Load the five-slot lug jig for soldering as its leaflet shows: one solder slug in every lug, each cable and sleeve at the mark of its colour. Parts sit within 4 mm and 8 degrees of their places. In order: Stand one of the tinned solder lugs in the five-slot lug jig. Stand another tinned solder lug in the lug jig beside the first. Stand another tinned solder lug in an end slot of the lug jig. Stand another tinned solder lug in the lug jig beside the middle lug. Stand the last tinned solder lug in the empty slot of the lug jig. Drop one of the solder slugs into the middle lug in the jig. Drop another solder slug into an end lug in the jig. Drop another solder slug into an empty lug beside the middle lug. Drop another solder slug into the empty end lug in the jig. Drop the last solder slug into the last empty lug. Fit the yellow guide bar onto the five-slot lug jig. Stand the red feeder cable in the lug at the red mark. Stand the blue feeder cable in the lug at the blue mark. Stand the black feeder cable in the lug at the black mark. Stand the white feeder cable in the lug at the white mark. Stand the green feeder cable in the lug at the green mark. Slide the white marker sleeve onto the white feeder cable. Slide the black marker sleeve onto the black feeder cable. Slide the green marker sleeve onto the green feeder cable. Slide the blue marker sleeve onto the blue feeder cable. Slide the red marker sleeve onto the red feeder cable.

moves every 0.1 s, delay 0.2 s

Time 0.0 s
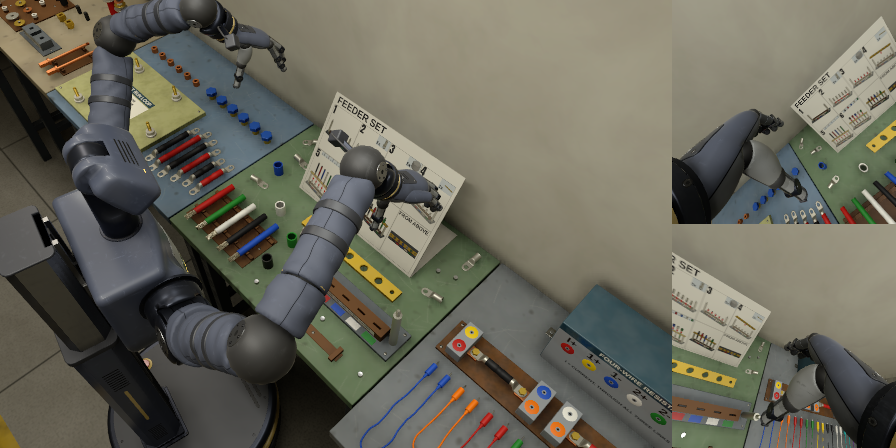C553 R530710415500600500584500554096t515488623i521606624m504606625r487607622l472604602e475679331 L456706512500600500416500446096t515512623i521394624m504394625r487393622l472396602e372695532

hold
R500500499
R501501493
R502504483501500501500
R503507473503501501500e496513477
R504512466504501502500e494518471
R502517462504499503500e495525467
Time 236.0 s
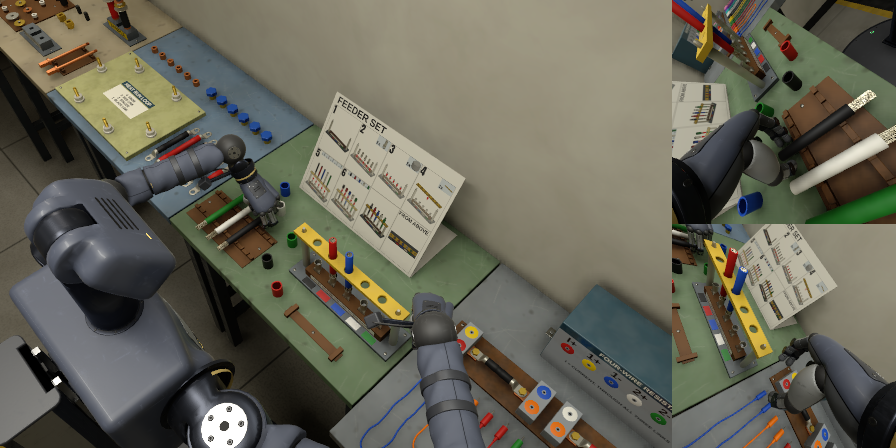C553 R541756377500600500519500598050t515514624i524579625m507579625r490540566l479539559e539698273 L450800480498599517431486571029t516475624i524431625m506431625r490459566l478461560e369748453

Lt499497501i500505500m500505500
hold
Lt500496500i500505500m500505500
Lt500495500i500505500m500505500
Lt500495500i500505500m500505500
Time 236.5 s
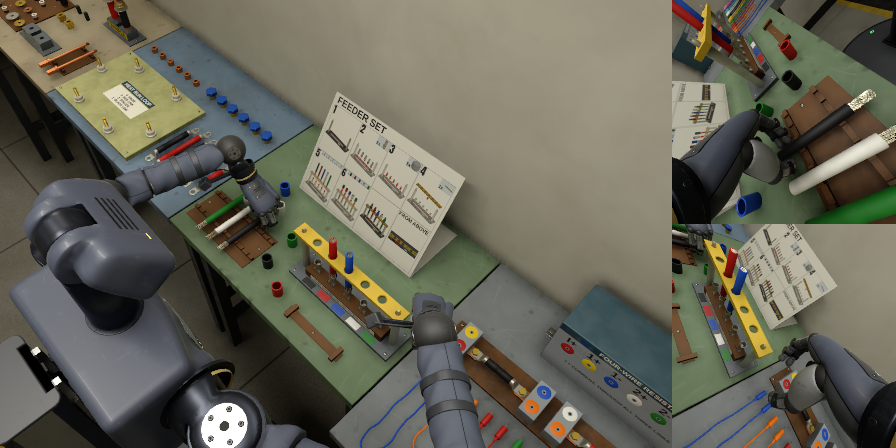C553 R541756377500600500519500598050t515514624i524579625m507579625r490540566l479539559e539698273 L450800480498599517431486571021t515472625i524436625m506436625r490459566l478461560e369748453

Lt500496500i500505500m500505500
Lt500499500i500501500m500501500
Lt501490497i499505498m500505498r500500499l500499499
Lt502480493i498509496m500509495r500500497l501500497
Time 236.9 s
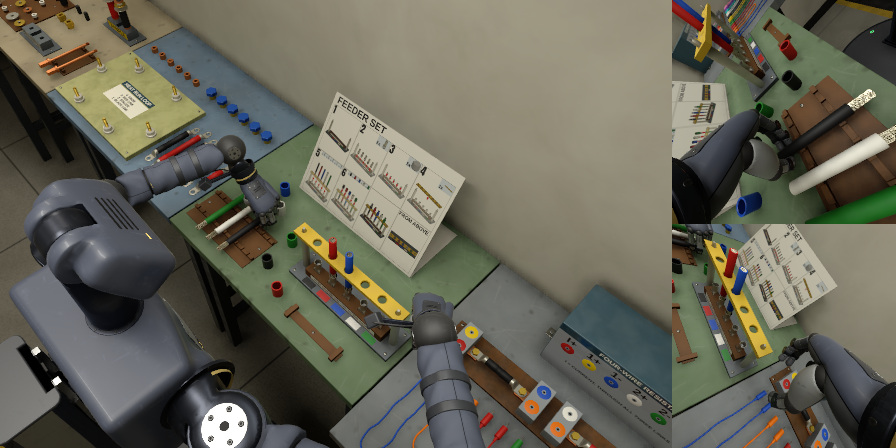C553 R541756377500600500519500598050t515514624i524579625m507579625r490540566l479539559e539698273 L450800480498599517431486571015t515469625i524440626m506439626r490459566l478461560e369748453

Lt503474490i498512495m499512494l501499497
R496500503500501500500 L500495500r500500497
R490500510500504500500e505497512 L500487499i498513495m499512494r500500497l501500498
R482500519500509500500e509495524 L501477498501501498500l500500498
R474500528500514500500 L502469497502502495500m500511495r500500497l500500498
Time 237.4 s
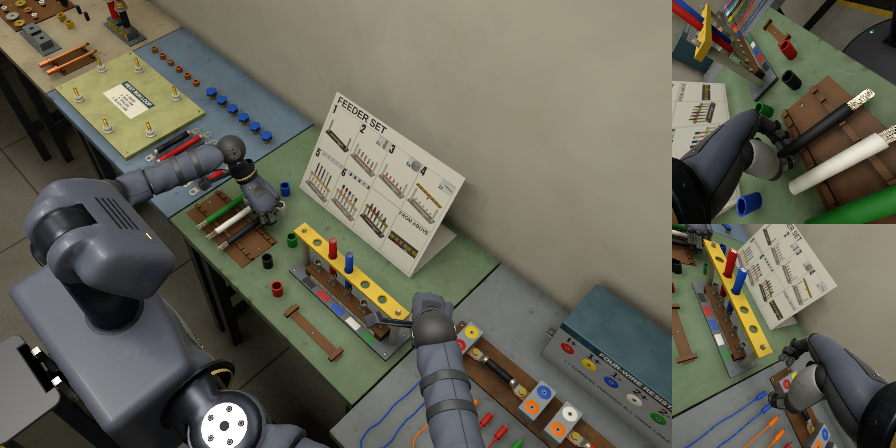C553 R540756378500600500521500598050t515514624i524579625m507579625r490540566l479539559e540697275 L450799480498599517431486571011t515467624i523440625m506440625r490459562l479460557e369748454

R467499535500519500500 L504460493504504490500
R462499539500522500500 L509451486507506483500t502475490m499510496r500499497l500499498
R462500538501522500500 L514449479509508479500
R467500533501519499500 L516450475511509476500
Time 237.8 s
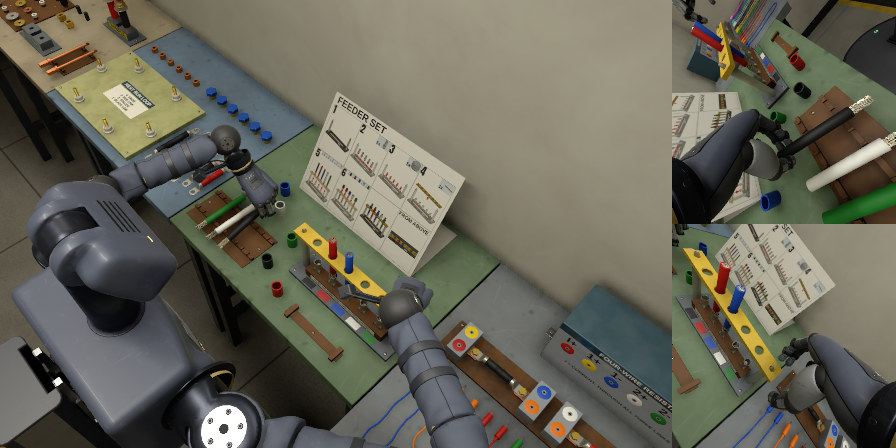C553 R528756390500600499542501591050t515514624i524579625m507579625r490540566l479539559e546696297 L452784478510597522433490574011t516467624i523441625m507441624r490459559l479460554e362745454

R475500526500514500500 L517452474511509474500r500499498l500499498
R483500518500509500500 L518455474511509473500
R490499511500505500500 L519458474512510473500
R496500504 L519461474512510474500
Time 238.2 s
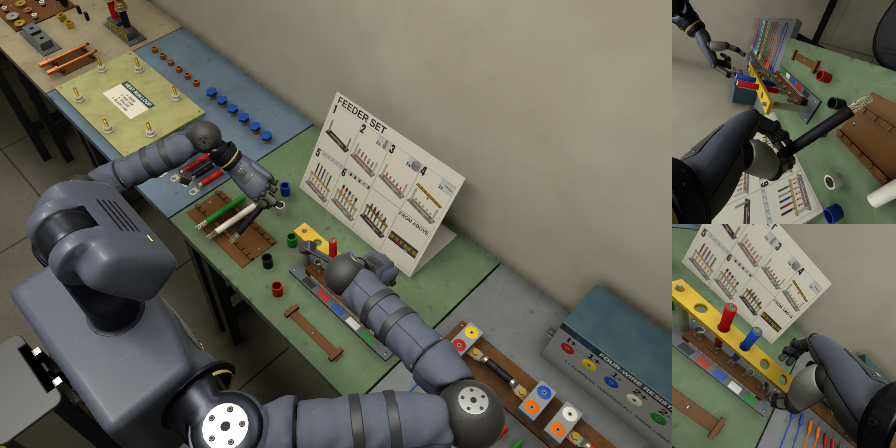C553 R515756404500600500563500577050t515514624i524579625m507579625r490540566l479539559e546697320 L460762468547582533442500581011t516467624i523440625m506441624r490458557l478459552e354745451

R499500500 L520462474512509474500
L521462474512509474500e509521482
L522463474511510474500e516523482
L523465474511509475500
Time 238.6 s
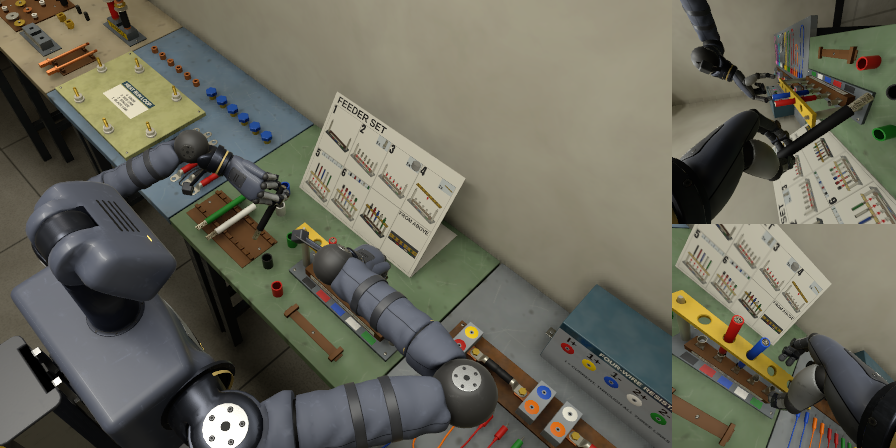C553 R513756405500600500566500575050t515514624i524579625m507579625r490540566l479539559e546697322 L470744457578550537455505589011t516467624i523440625m506441624r490458556l478459551e354752445

L524469473510508477500
L525469472510508478500t501476490r499499500
L523479474509507481500
L520496478507506484500
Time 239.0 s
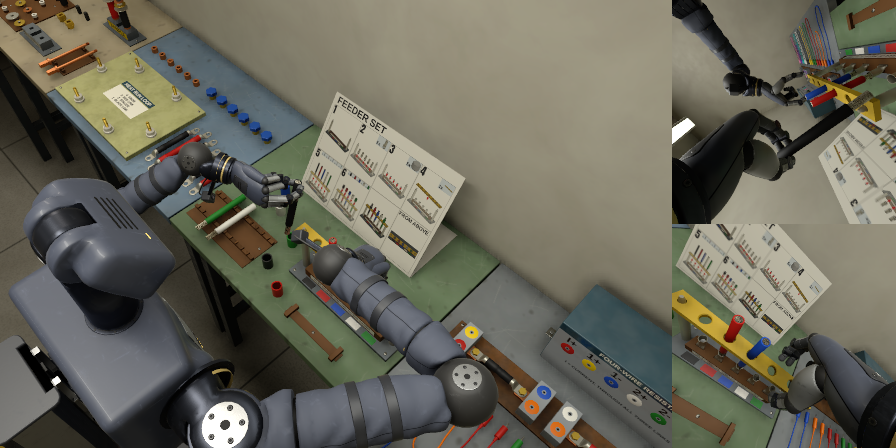C553 R513756405500600500565500576050t515514624i524579625m507579625r490540566l479539559e546697322 L481728445594513531468504595011t516467624i523440625m506440625r490458556l478459551e365761439

L513510486505504489500
L505516494502502495500
L500513499
L499506500
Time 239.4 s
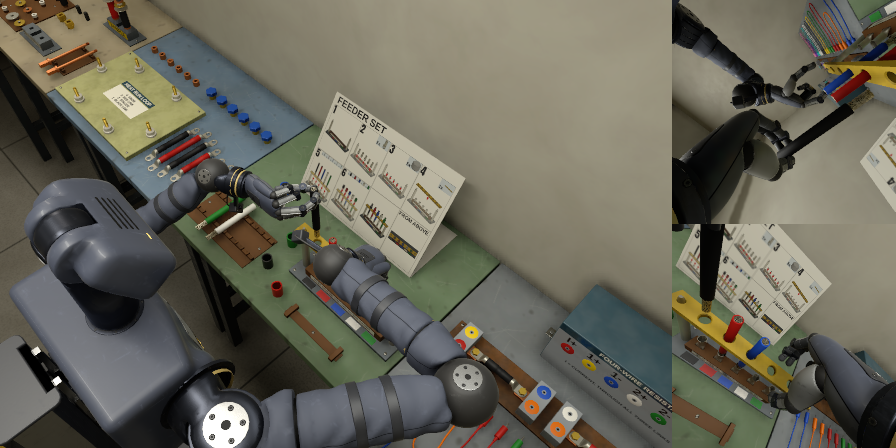C553 R513756405500600500565500576050t515514624i524579625m507579625r490540566l479539559e546696322 L488727437597490524476500597011t515467624i523441625m506440625r490457556l478459551e371769431

L500501500501500500500
hold
L500500500500500500500
hold
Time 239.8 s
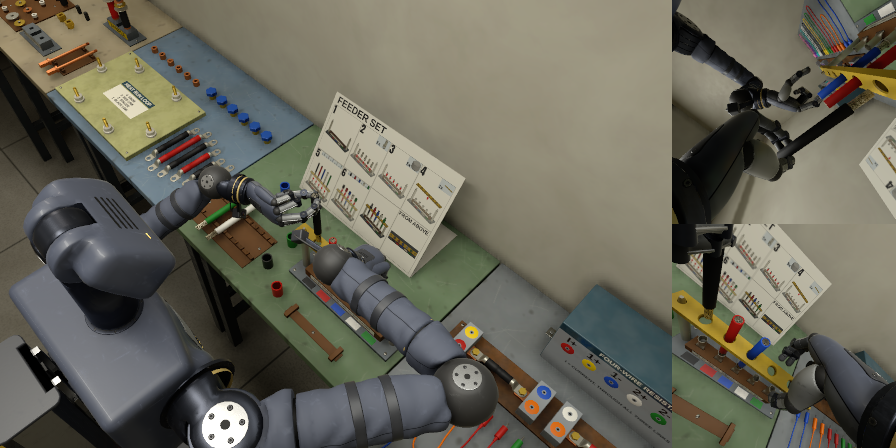C553 R513756405500600500565500576050t515514624i524579625m507579625r490540566l479539559e546696322 L488729437597490524476500597011t515467624i523441625m506440625r490457556l478459551e371769430

L500500500500500501500
L501500499501500502500
L501501499501500503500
L500503499
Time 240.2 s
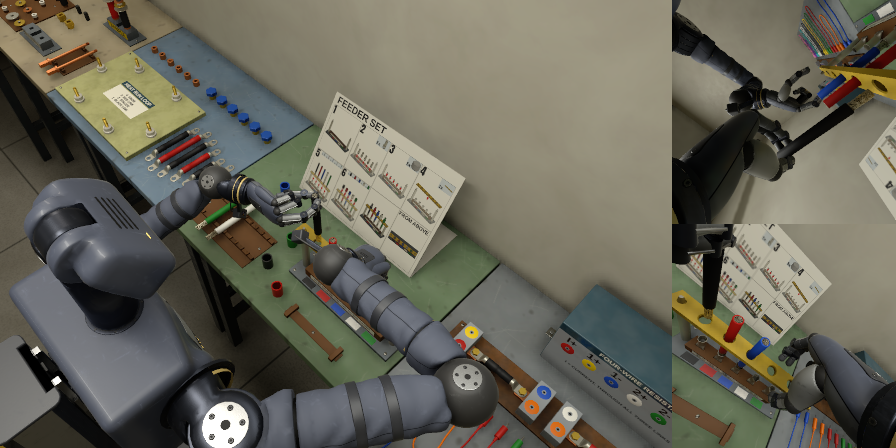C553 R513756405500600500565500576050t515514624i524579625m507579625r490540566l479539559e546696322 L488729437597491524476500597011t515467624i523441625m506440625r490457556l478459551e371769431

L500507499500500501500
L500511499
L500513500
L500514500
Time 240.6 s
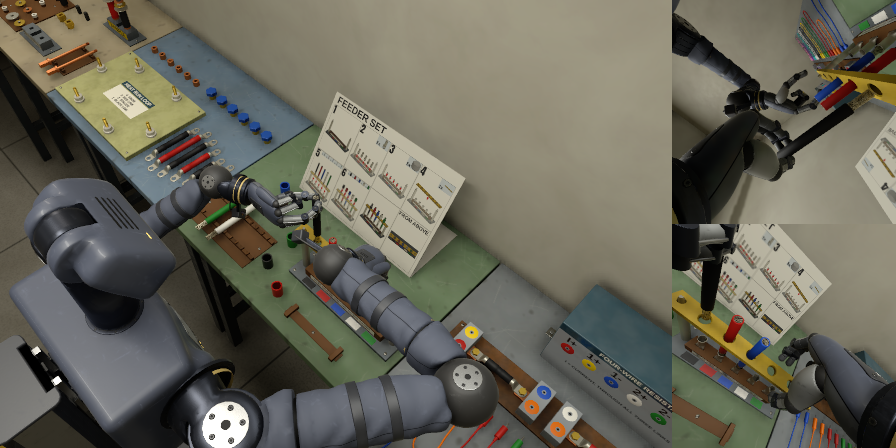C553 R513756405500600500565500576050t515514624i524579625m507579625r490540566l479539559e546696322 L489732437597493524476498597011t515467624i523441625m506440625r490457556l478459551e370769431

L499513500
L499512500
L500510500
L500507499
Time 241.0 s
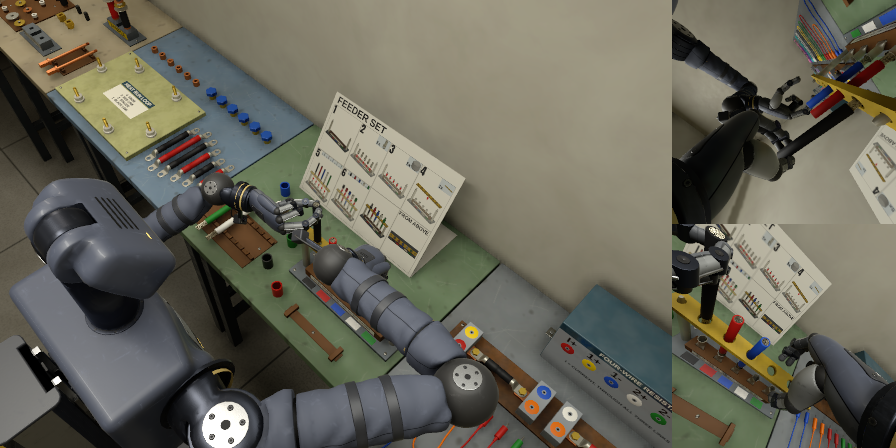C553 R513756405500600500565500576050t515514624i524579625m507579625r490540566l479539559e546696322 L489738437597493524476498597011t515467624i523441625m506440625r490457556l478459551e369770427

L500504500
L500503500
hold
hold
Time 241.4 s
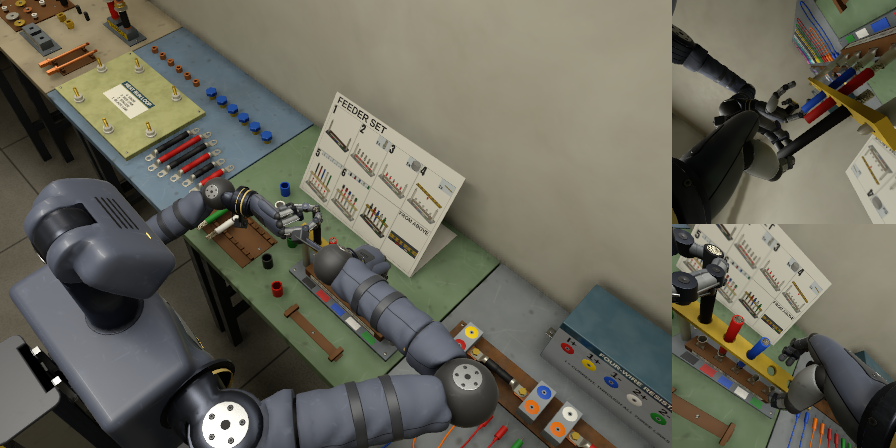C553 R513756405500600500565500576050t515514624i524579625m507579625r490540566l479539559e546696322 L489741437597493524476498597011t515467624i523441625m506440625r490457556l478459551e368771426

hold
L500504500
L500508500501500500500
L499513500
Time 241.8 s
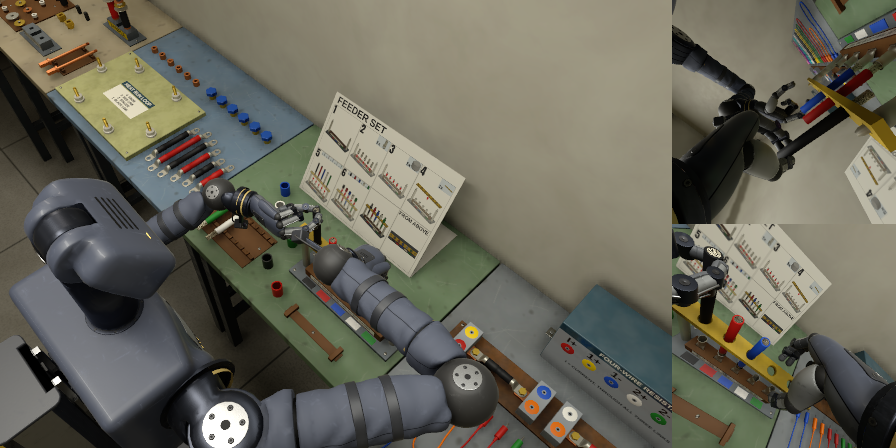C553 R513756405500600500565500576050t515514624i524579625m507579625r490540566l479539559e546696322 L489742437597493524476498597011t515467624i523441625m506440625r490457556l478459551e368771425

L499516500
L500517500
L500517500
L500514499
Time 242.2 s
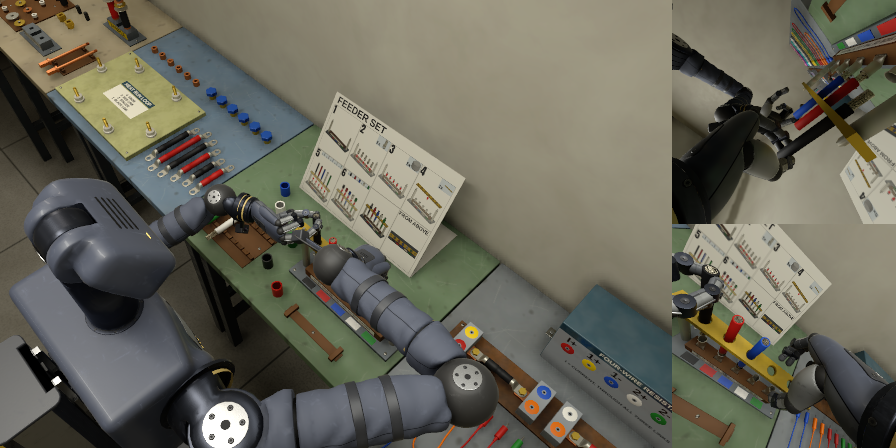C553 R513756405500600500565500576050t515514624i524579625m507579625r490540566l479539559e546696322 L489749437597493524476498597011t515467624i523441625m506440625r490457556l478459551e367773422

L500511500
L500510500
L499509500
L500508500
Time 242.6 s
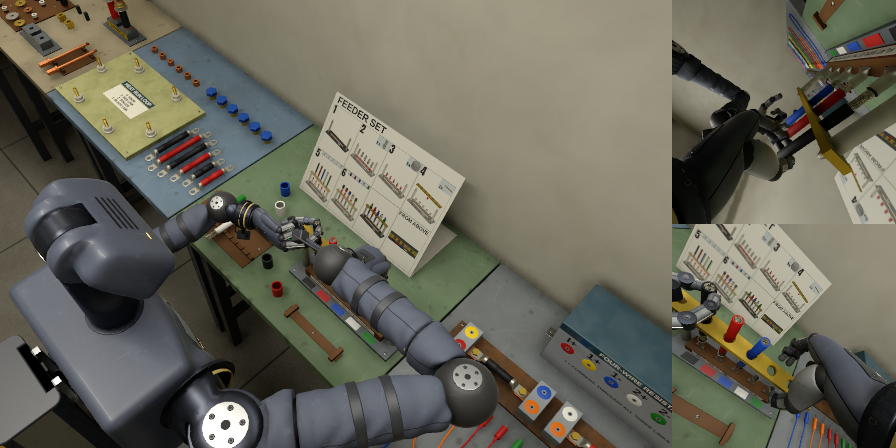C553 R513756405500600500565500576050t515514624i524579625m507579625r490540566l479539559e546696322 L489754437597493524476498597011t515467624i523441625m506440625r490457556l478459551e367774419

L500506500
L500504500
hold
hold
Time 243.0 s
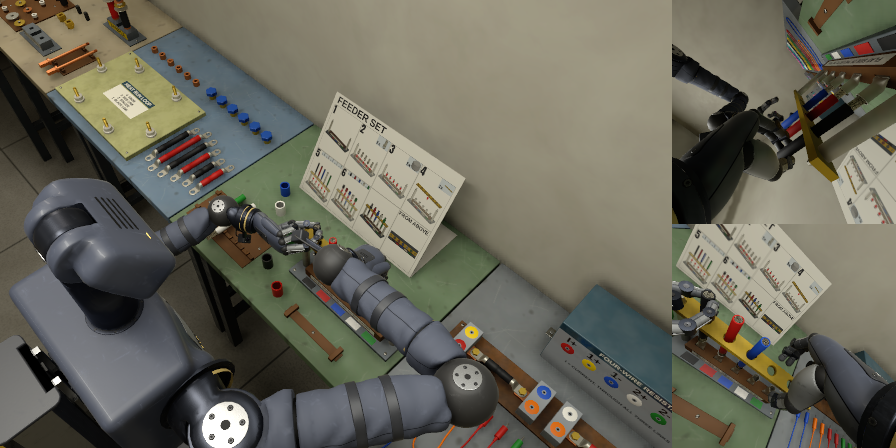C553 R513756405500600500565500576050t515514624i524579625m507579625r490540566l479539559e546696322 L489757437597493524476498597011t515467624i523441625m506440625r490457556l478459551e367775418

Lt500488496i499507498m500506498
Lt501500500i500501500m500501500
Lt500501500i500498500m500499500
Lt500502500i500497500m500497500
Lt500502500i500496500m500496500
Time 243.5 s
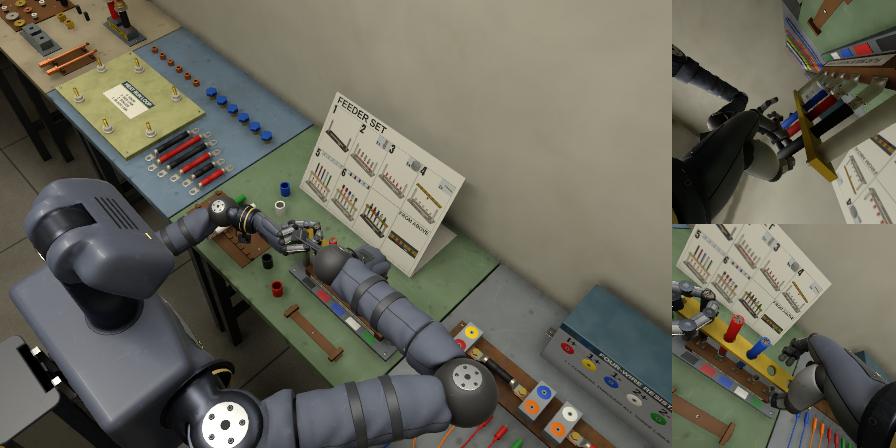C553 R513756405500600500565500576050t515514624i524579625m507579625r490540566l479539559e546696322 L489757437597493524476498597015t515469624i523439625m506439625r490457556l478459551e367774418

Lt500506500i500493500m500493500r500501502l500501501
Lr500502504l500501504
Lr500501503l500501503
Lr500501506l501501505
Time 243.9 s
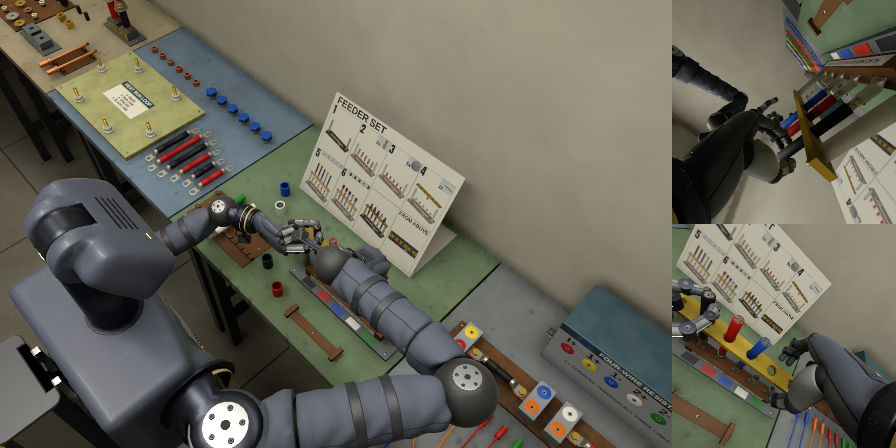C553 R513756405500600500565500576050t515514624i524579625m507579625r490540566l479539559e546696322 L489757437597493524476498597027t515474624i523432625m506432625r490459559l478460554e367774418

hold
L496498499r500501505l500500503
L490495497r500500502l500500502
L482493496500500501500r500500502
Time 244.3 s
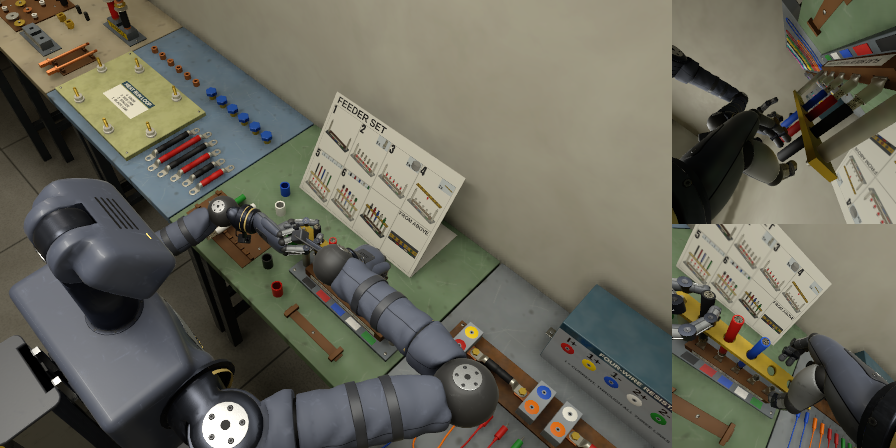C553 R513756405500600500565500576050t515514624i524579625m507579625r490540566l479539559e546696322 L488756437597493524476497597029t515475624i523432625m506432625r490460564l478460558e367774418

L475490497499499502500
L472494506497497507500l501500501
L471501522493494515500e467477521
L472507533490492521500
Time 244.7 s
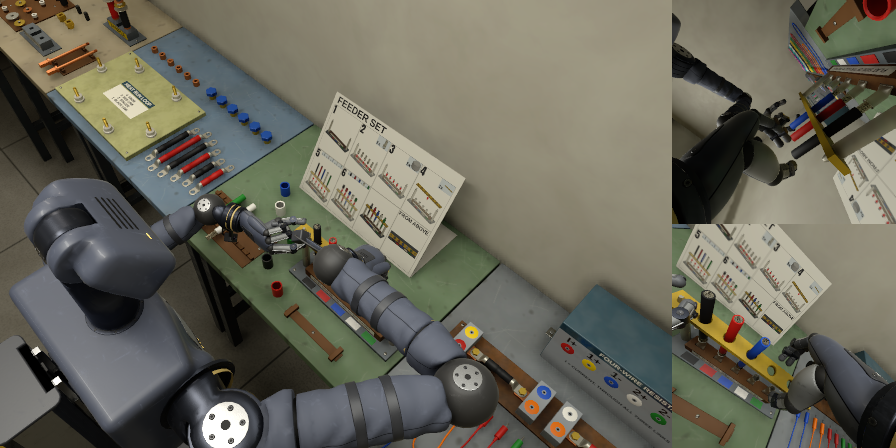C553 R513756405500600500565500576050t515514624i524579625m507579625r490540566l479539559e546696322 L478754437597498526474498597029t515475624i523431625m506432625r490460566l478460559e357771418

L474509537489491524500m501500500
L476510536488490525500
L478509535488490526500
L479510533488490526500
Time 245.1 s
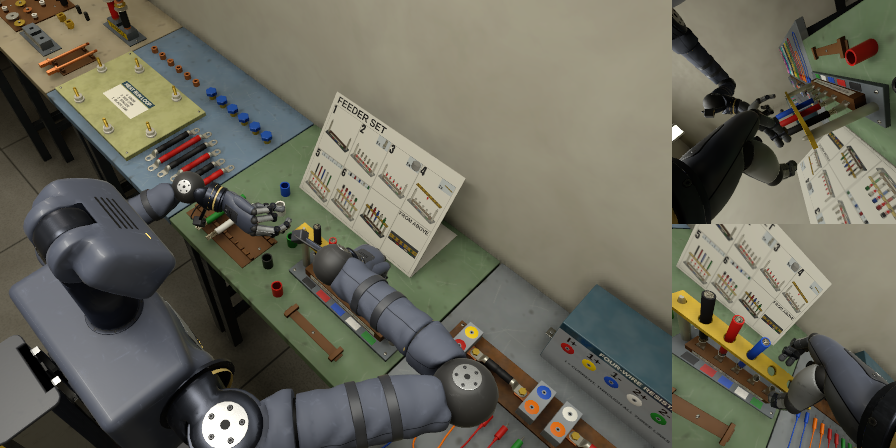C553 R513756406500600500565500576050t515514624i524579625m507579625r490540566l479539559e546697322 L466759452587535535462502592029t515475624i523431625m506432625r490460566l479460559e345757432

L480511533488490526500
L481512533487490525500
L482513533487489525500
L482516533488489526500
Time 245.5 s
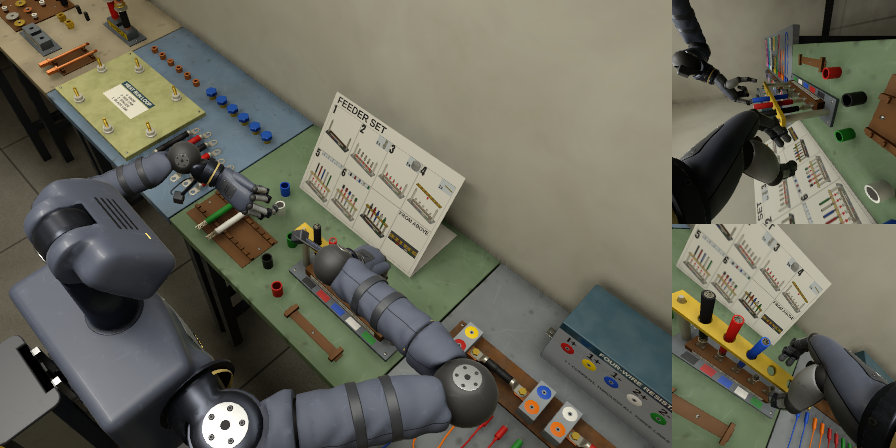C553 R513756405500600500565500576050t515514624i524579625m507579625r490540566l479539559e546697322 L455766469557574535446501584029t515475624i523431625m507432625r490460566l479460559e344743445

L482518533488490526500
L483521533488491525500
L484525531489491524500
L487528526491492521500
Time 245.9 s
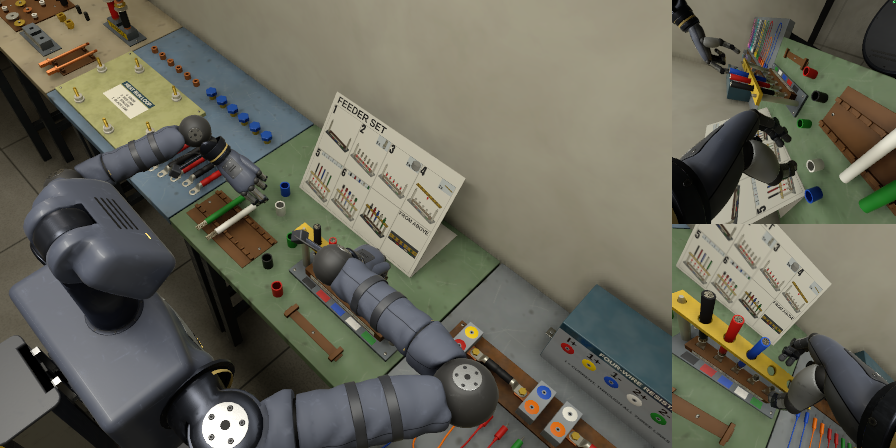C553 R513756405500600500565500576050t515514624i524579625m507579625r490540566l479539559e546697322 L447774481525593527436495577029t515475624i523431625m507432625r490460566l479460559e354738454

L491530518493494516500
L495528510496496510500
L498523503499498505500
L500514500
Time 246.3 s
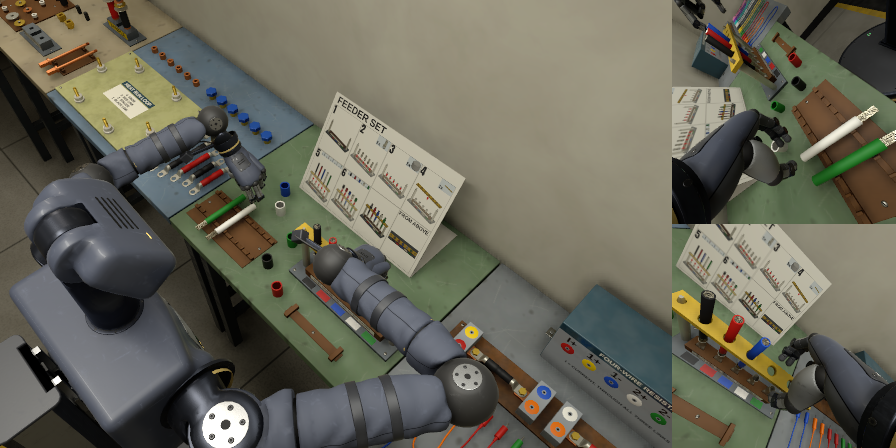C553 R513756405500600500565500576050t515514624i524579625m507579625r490540566l479539559e546697322 L442788489498599517432486572029t515475624i523431625m507432625r490460566l479460559e364740457

L500506499
hold
hold
hold
